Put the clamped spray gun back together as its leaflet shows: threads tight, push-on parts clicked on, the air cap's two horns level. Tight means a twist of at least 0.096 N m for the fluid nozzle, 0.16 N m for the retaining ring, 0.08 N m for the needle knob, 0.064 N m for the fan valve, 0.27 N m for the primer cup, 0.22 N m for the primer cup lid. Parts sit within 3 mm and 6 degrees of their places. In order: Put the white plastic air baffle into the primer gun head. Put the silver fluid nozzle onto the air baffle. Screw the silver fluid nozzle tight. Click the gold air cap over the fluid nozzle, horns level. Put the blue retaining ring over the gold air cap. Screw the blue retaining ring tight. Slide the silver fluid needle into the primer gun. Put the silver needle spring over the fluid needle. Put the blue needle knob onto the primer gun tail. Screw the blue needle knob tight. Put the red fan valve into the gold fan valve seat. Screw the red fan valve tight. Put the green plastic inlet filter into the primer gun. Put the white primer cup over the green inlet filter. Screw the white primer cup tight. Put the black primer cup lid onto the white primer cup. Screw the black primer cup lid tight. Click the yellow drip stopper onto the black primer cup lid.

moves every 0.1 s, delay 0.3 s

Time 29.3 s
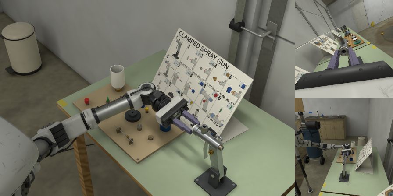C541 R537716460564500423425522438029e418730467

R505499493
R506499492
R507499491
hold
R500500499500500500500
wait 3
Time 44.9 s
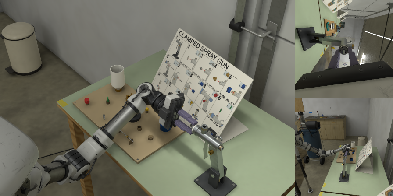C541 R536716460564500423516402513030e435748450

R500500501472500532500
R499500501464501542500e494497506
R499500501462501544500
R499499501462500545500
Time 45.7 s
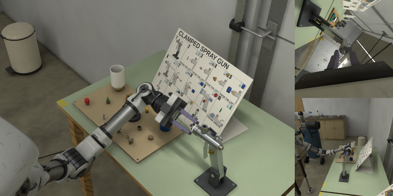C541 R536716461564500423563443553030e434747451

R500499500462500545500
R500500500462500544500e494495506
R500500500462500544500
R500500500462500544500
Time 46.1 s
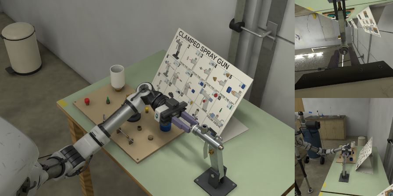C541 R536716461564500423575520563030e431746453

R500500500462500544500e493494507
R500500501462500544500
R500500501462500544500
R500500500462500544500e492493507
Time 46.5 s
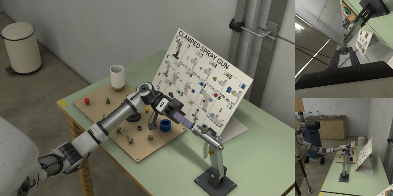C541 R536716461564500423541584535030e429744455

R500500500462500544500
R500499500462500544500
R500500500461500544500e492491508
R500500500461500544500
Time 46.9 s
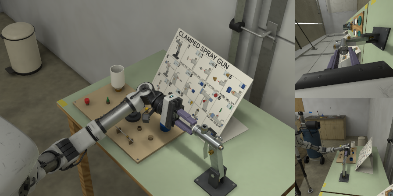C541 R536716461564500423482597485030e426742458

R499500501462500545500
R500500500462500544500e492488509
R500500500462500544482
R500500500462500544500
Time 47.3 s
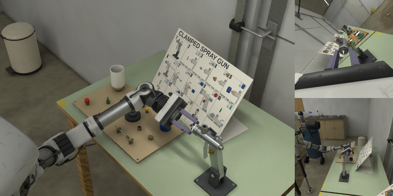C541 R536716461564500423434550444030e423738461

R500500500464500542500e492486509
R500500500476500527500
R500500500490500511500
hold
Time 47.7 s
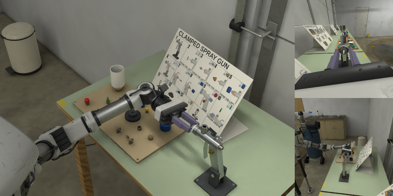C541 R536716461564500423426472439026e420733464

hold
R500500500500500500490
hold
hold
R500500500515500483500
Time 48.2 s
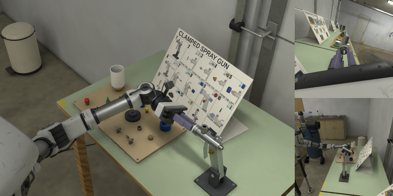C541 R536716461564500423433451444019e418731466

R500500500529500466500
R500500500537500457500e508514492
R500500499538500456500
R500500499538500456500
R500500499538500456500e508510492
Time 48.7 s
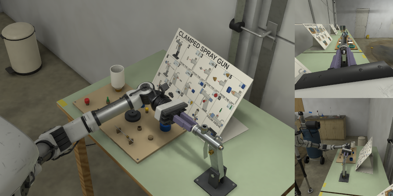C541 R536716461564500423424488437019e420733465

R500500499538500456500
R500500499538500456500
R500501499538500456500e508509492
R499501499538500456500
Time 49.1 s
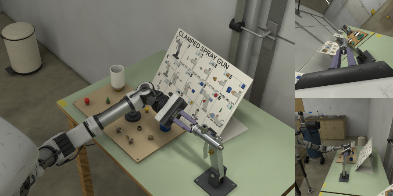C541 R536716461564500423440563450019e423738461

R500501499538500456500
R499501499538501457500e507506494
R500501499538501457500
R499501499538500456500
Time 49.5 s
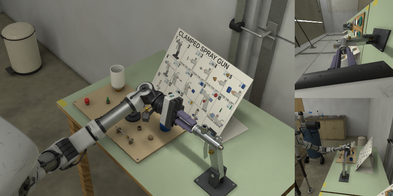C541 R536716461564500423493600494019e426741458

R499501499538500456500e506505494
R500501499538500456500
R500501499538501457500
R500501499538501457500e506503496
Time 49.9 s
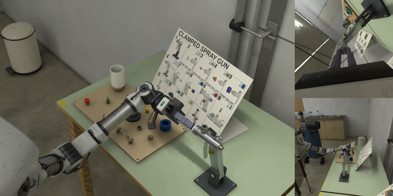C541 R536716461564500424550576542019e429744455

R500501499538500456500
R500501499538500456500
R500501499538500456500e504503496
R500501499538500456500
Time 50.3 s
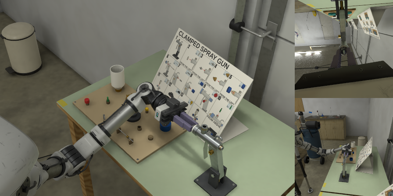C541 R536716461564500423577507564019e431746453

R500501499538500456500
R500501499538500456512
R500501499538500456500
R500501499535500459500e502502497
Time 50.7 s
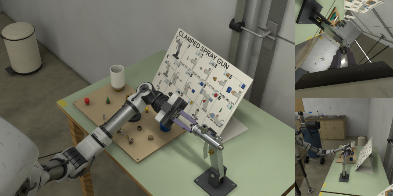C541 R536716461564500423557433547019e433747451

R500501499523500473500
R500499500507500491500
R500500500487500515500
R500500500472500533500
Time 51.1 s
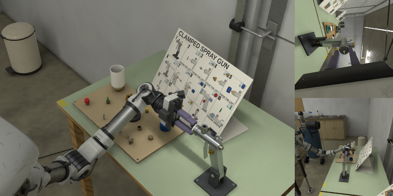C541 R536716461564500423506400505031e436748449

R500500500464500543500
R500499500462500544500e494497505
R500500500462500544500
R500500500462500544500
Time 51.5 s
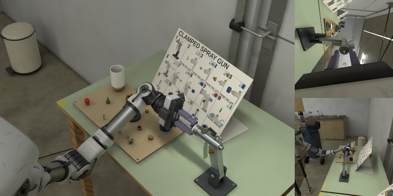C541 R536716460564500423530408525031e435748450

R500500500462500545500
R500500500462500545500e493496506
R500500500462500544500
R500500501462500544500
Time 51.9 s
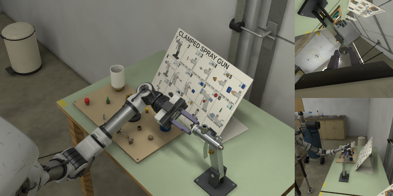C541 R536716460564500423572464560031e433747451

R500500500462501544500e494495506
R500500501462500544500
R499500500462500544500
R500500499462500545500e493494507
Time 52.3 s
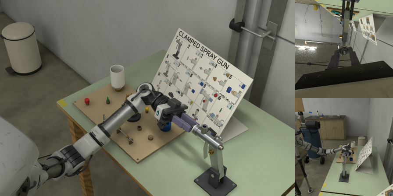C541 R536716460564500423570542558031e431746453

R500500500462500545500
R500500501462500544500
R499500500461500544500e493493507
R500500500462500544500
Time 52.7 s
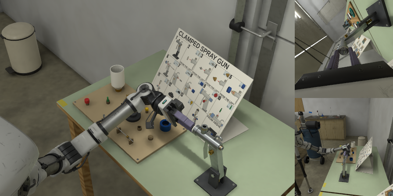C541 R536716460564501423524595521031e428744456

R500499500462500544500
R500500500462500544500e492491508
R500500500462500544500
R500500501462500544500
